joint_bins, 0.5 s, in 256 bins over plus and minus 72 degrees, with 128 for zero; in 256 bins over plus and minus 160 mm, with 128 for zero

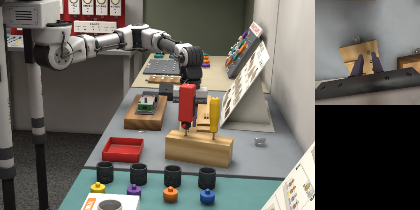R joints -50 96 92 110 -94 -87 30, 708 -41 915, 1 1 -100, -100 0 -1, 23. Torso joints 642. Base. Camera 719 -1506 1405, -8 96 -28, 100 9 2

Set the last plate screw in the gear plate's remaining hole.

128 127 129 129 130 129 127 53 128 128 128 128
